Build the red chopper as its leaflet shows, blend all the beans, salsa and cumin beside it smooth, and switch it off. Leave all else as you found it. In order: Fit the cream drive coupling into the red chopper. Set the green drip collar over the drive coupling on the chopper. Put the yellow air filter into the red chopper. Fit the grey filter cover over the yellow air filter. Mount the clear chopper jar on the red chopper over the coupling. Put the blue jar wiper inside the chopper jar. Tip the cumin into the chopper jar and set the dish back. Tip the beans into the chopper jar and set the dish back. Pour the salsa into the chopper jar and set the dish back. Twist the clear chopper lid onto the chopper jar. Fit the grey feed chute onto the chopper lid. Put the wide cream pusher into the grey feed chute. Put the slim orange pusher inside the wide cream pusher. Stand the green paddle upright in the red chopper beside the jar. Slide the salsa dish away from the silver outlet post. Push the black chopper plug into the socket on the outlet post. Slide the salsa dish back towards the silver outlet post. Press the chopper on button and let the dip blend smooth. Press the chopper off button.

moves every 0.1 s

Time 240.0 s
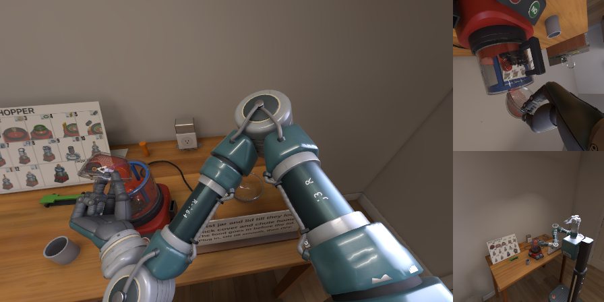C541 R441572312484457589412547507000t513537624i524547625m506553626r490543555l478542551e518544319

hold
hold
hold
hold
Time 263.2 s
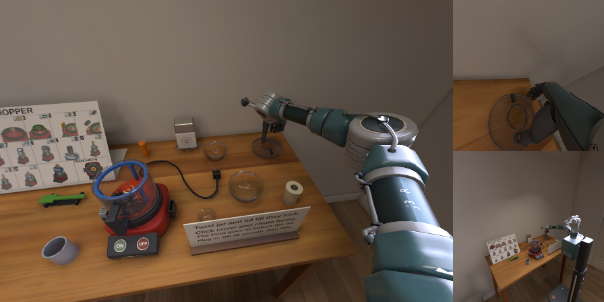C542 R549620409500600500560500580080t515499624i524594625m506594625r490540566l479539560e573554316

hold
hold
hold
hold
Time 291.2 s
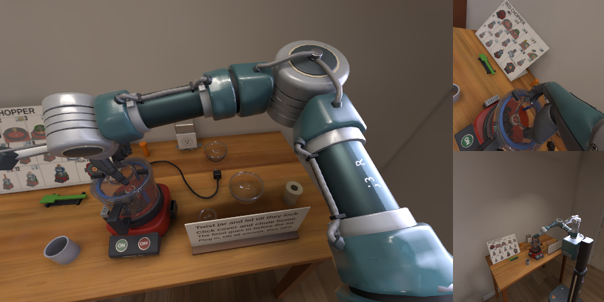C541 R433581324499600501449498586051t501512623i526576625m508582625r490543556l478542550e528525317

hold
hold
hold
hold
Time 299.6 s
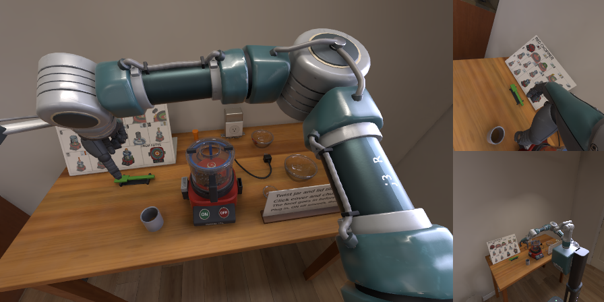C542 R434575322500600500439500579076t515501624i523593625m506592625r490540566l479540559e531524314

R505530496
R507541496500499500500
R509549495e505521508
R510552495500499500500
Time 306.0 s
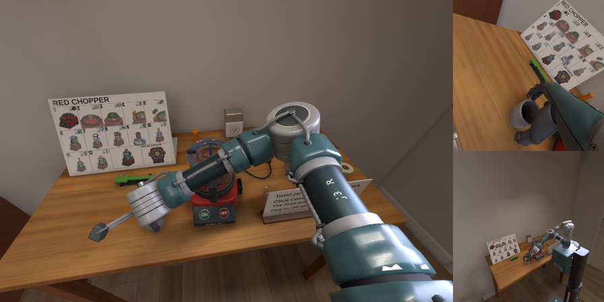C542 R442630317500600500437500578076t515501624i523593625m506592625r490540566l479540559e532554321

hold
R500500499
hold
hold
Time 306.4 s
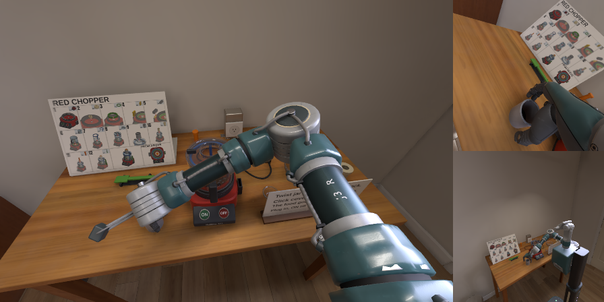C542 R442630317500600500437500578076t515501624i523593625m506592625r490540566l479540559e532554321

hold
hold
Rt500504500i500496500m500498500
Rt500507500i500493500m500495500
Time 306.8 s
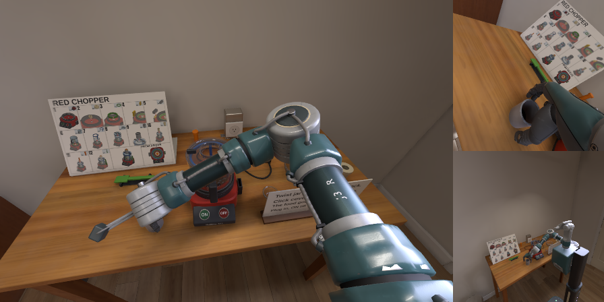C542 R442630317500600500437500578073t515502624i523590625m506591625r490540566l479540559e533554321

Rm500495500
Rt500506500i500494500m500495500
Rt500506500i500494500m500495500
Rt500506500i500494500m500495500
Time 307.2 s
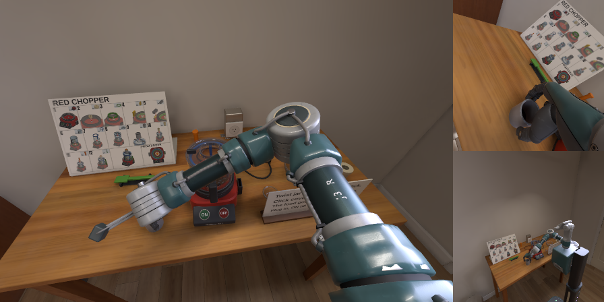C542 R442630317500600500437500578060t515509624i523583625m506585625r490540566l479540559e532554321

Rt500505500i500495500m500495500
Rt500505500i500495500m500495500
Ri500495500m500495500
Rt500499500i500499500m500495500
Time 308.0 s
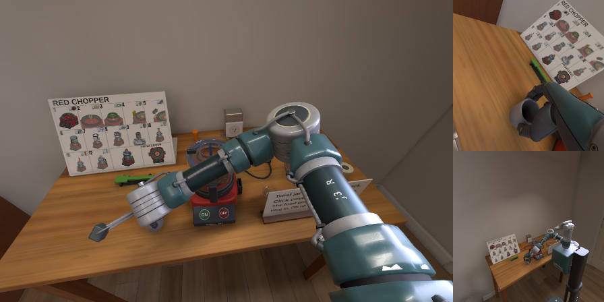C542 R442630317500600500437500578046t515517624i524577625m506578625r490540564l479540557e532554321

Rt505550479r500500497
Rt505551477i497470491m499472489r500500497l501501498
Rt506551477m500472490l501501498
Rr500500497l501501498
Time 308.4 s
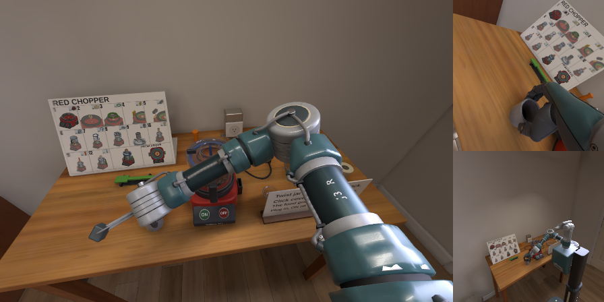C542 R442630317500600499437500578045t514517624i524576625m506578625r490540561l479540555e533554321

Rm500473490r500500497l500500498
hold
R499498499r500501497l500500498
R499493499
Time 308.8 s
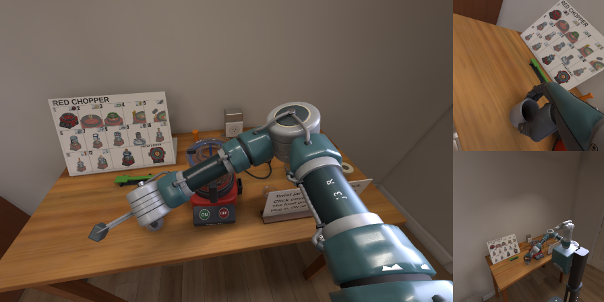C542 R442629317500600499437501578045t514517624i524576625m506578625r490540558l479541552e533554321

R500485499
R500474499r499501499l500501499
R502463500
R504453502500499500500e512469496
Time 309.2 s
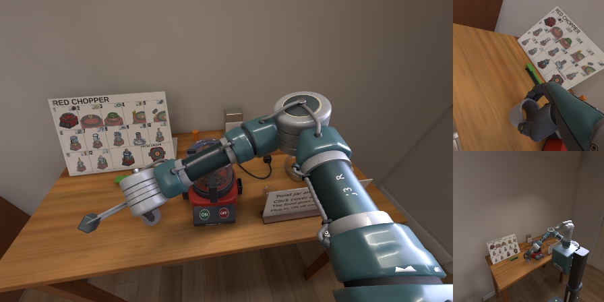C542 R442620317500600500437500578045t514517624i524576625m506578625r490541557l478541551e534548321

R508445504500498500500r500502499e518464494
R510440505501497500500e521464492
R511438506500497499500e523467491
R511439506500497499500e522470490
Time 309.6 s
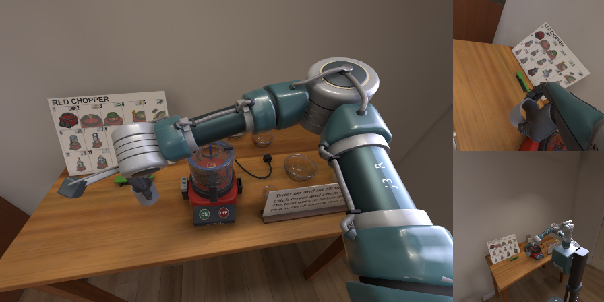C542 R447593320500600500434500575045t514517624i524576625m506578625r490543556l478542551e542533318

R511440506500497500500e522473489
R513443507500497500500
R517448509500496500500
R522456513500494499500
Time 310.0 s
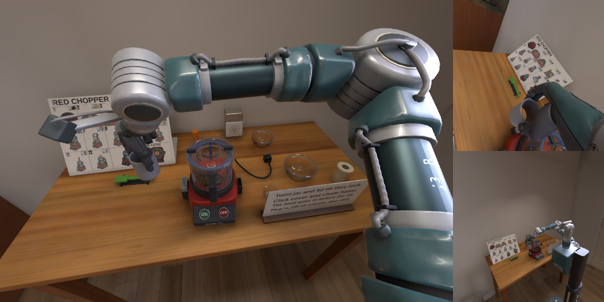C542 R453571324500600500430500572045t514517624i524576625m506578625r490543556l478542551e551524314

R530466518500492500500
R539478523500489500500
R546489527500487500500e546518493
R547498528500485499500e544522492
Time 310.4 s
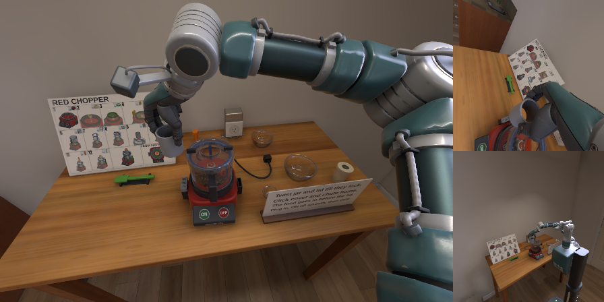C542 R469563334500600500420500560045t514517624i524576625m506578625r490543556l478542551e567527311

R545505527500486499500e539525492
R543513525500488500500e536527491
R537515522501490500500
R526513515501493499500
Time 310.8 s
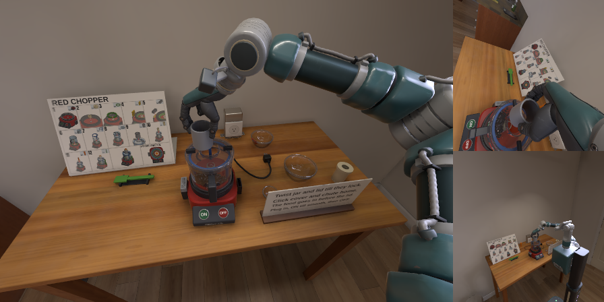C542 R486568344499600500411500546045t514517624i524576625m506578625r490543556l478542551e581537307

R514508508500496499500
hold
hold
Rt507552476
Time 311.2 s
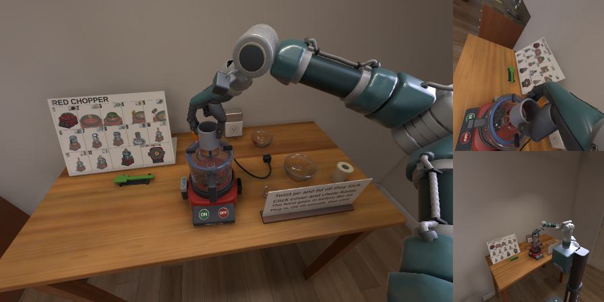C542 R488569345500600499410500544045t514517624i524576625m506578625r490543556l478542551e584540307

hold
hold
hold
hold
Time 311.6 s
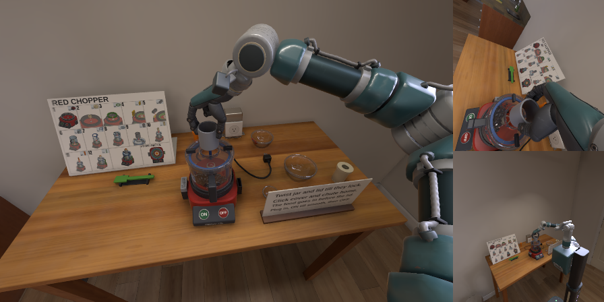C542 R488569345500600499410500544045t514517624i524576625m506578625r490543556l478542551e584540307

hold
hold
hold
hold
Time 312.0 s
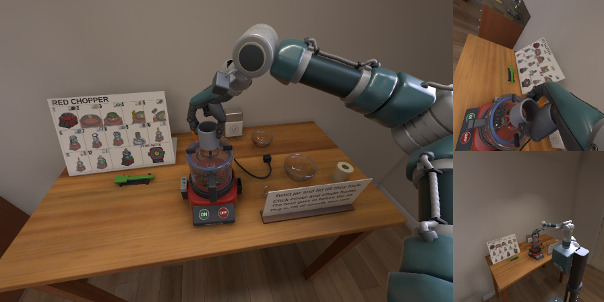C542 R488569345500600499410500544045t514517624i524576625m506578625r490543556l478542551e584540307

hold
hold
hold
hold
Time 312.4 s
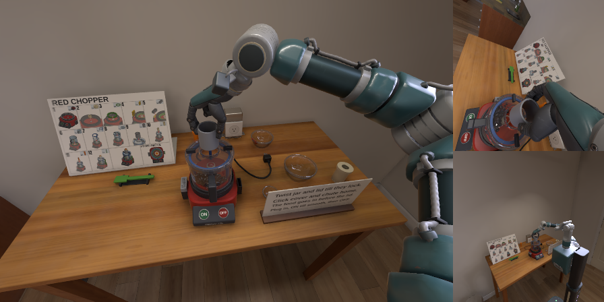C542 R488569345500600499410500544045t514517624i524576625m506578625r490543556l478542551e584540307

hold
hold
hold
hold
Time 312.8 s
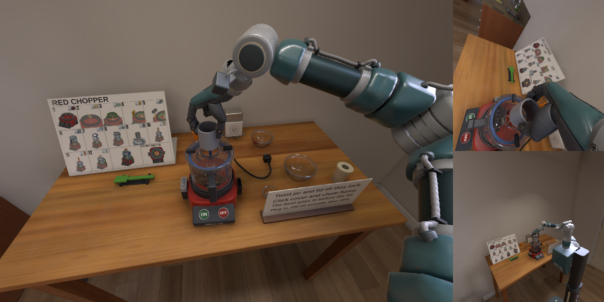C542 R488569345500600499410500544045t514517624i524576625m506578625r490543556l478542551e584540307

hold
hold
hold
hold
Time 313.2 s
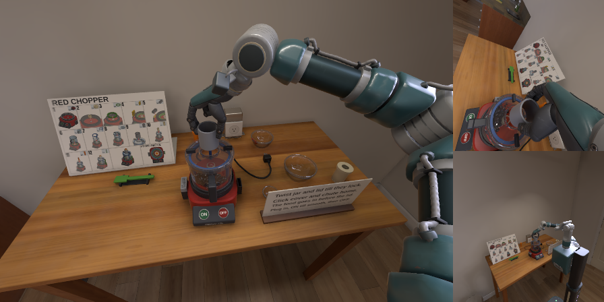C542 R488569345500600499410500544045t514517624i524576625m506578625r490543556l478542551e584540307

hold
hold
hold
hold
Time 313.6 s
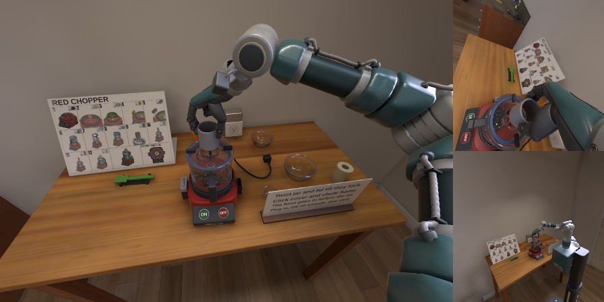C542 R488569345500600499410500544045t514517624i524576625m506578625r490543556l478542551e584540307

hold
hold
hold
hold
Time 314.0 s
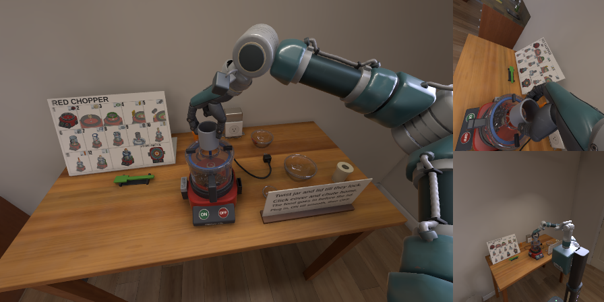C542 R488569345500600499410500544045t514517624i524576625m506578625r490543556l478542551e584540307

hold
hold
Rt508552476i496470491m500473491
hold
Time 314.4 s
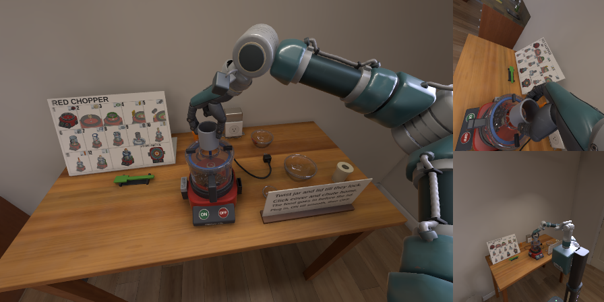C542 R488569345500600499410500544045t515517624i524577625m506578625r490543556l478542551e584540307

hold
hold
hold
hold
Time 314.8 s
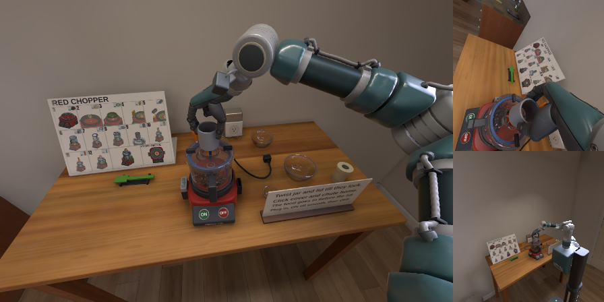C542 R488569345500600499410500544045t517517624i524577625m506577625r490543556l478542551e584540307

hold
hold
R499500498
R499503498499500500500
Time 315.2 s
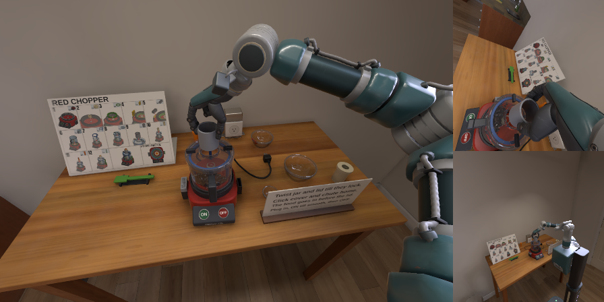C542 R488570345500600499410500544045t517517624i524577625m506577625r490543556l478542551e584540307

R499506498497500500500
R499508499
R498507499
R498507498t505552476
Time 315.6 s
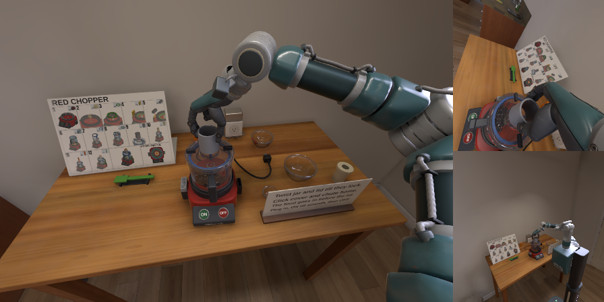C542 R488572345500600497410502544045t517517624i524577625m506577625r490543556l478542551e584541307

R499506498
hold
hold
hold
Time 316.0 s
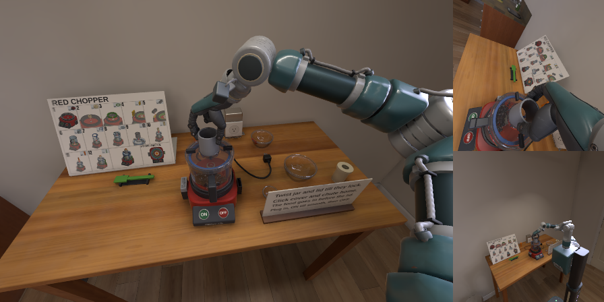C542 R488574345500600497410502544045t516517624i524577625m506577625r490543556l478542551e584542307

hold
hold
hold
R499504499t504552476
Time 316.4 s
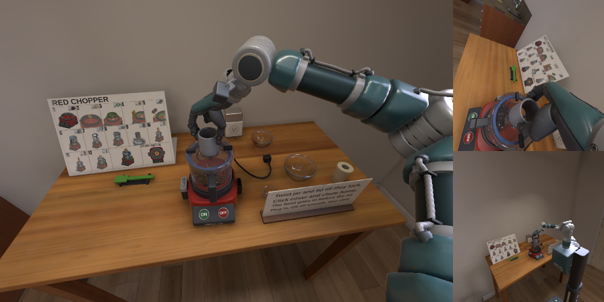C542 R488574345500600497410502544045t516517624i524577625m506577625r490543556l478542551e584542307

R499508499
R499511498
R499511498
R499515499
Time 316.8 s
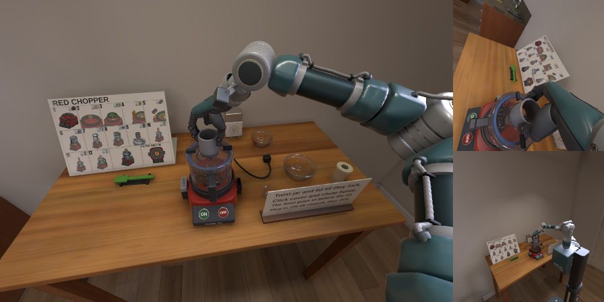C542 R488576345499600498410500544045t514517624i524576625m507578625r490543556l478542551e584543308

R499519499
Ri497472492m499473490
hold
hold
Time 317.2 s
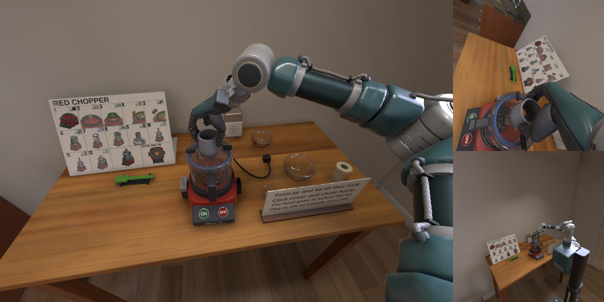C542 R489575345499600498410500544045t514517624i524576625m506577625r490543556l478542551e585542308

hold
R500517499
hold
hold
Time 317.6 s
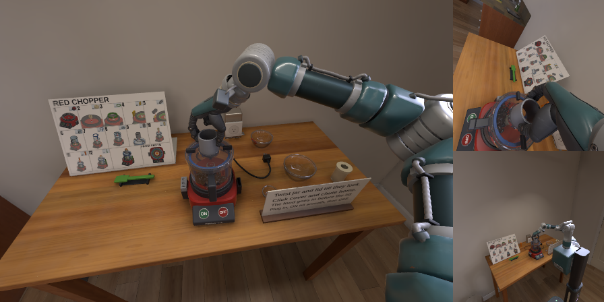C542 R489575345499600498410500544045t514517624i524576625m506577625r490543556l478542551e585542308

hold
hold
hold
hold
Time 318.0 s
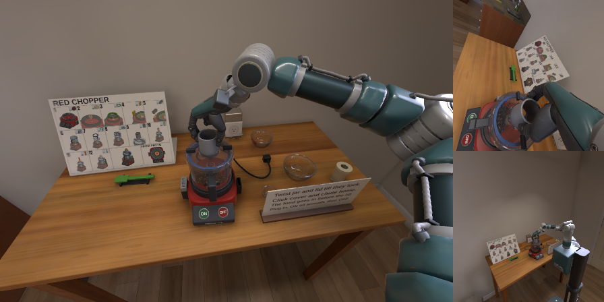C542 R489575345499600498410500544045t514517624i524576625m506577625r490543556l478542551e585542308

hold
hold
hold
hold
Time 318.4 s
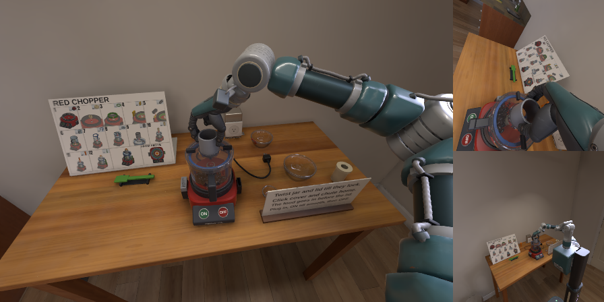C542 R489575345499600498410500544045t514517624i524576625m506577625r490543556l478542551e585542308

hold
hold
hold
hold
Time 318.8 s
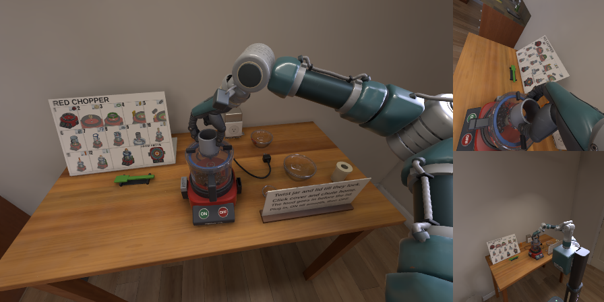C542 R489575345499600498410500544045t514517624i524576625m506577625r490543556l478542551e585542308

hold
hold
hold
hold
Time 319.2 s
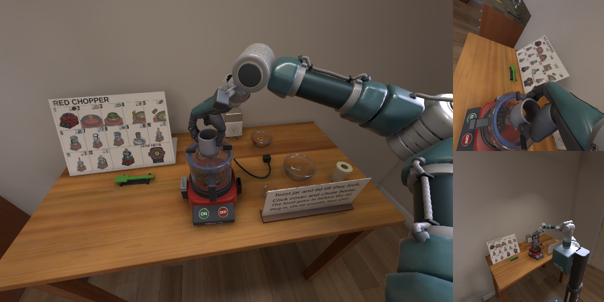C542 R489575345499600498410500544045t514517624i524576625m506577625r490543556l478542551e585542308

hold
hold
hold
hold
